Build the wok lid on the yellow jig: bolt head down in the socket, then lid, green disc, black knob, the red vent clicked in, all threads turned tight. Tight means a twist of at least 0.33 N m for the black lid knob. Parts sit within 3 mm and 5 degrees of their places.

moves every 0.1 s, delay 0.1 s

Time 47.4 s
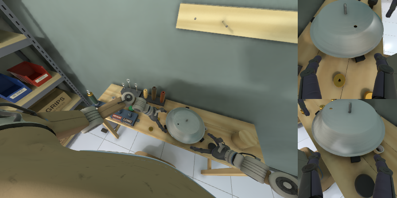C553 R579657288464571561586500551126t500425646i500574647e613591193 L527657322570571492489500401126t500575646i500427646e434599296 E521553

R500472498 L497473500
R499483499 L498482500
R499491500
R499496499 L499496499
hold
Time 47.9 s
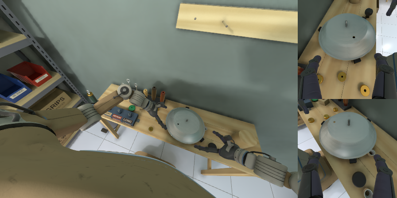C553 R580645287464571561586500551126t500425646i500574647e618586192 L526645322570571492489500401126t500575646i500426647e432598299 E521553

hold
L496499501500498500500t500494500i500506500
L491500503500496500500t500488500i500512500
L483502506500491500500t500489500i500511500
L477503509499487500500t500491500i500511500
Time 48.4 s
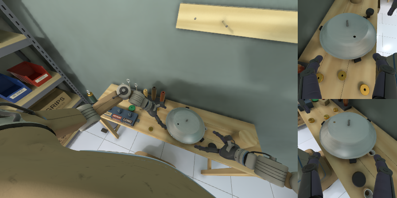C553 R580645287464571561586500551126t500425646i500574647e618586191 L525645323570571493490500400125t500571646i500430647e431598298 E521553

L472503511499483500500t500493500i500511500e473506484
L468504513500481501500t500494500i500511500
L466505513500480501500t500495500i500511500
L467505514500479501500t500494500i500511500
L467505514500479501500t500493500i500510500
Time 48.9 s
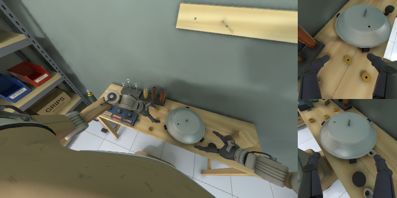C553 R580645287464571561586500551126t500425646i500574647e618586191 L511647330568572514521499402090t500556647i500449647e418601289 E521553

L468504514500480501500t500492500i500504500
L468504513500481501500t500492500i500503500
L468504514499480500500t500492500
L468504514500480501500t500498500i500511499
L468505514500479501500i500501500
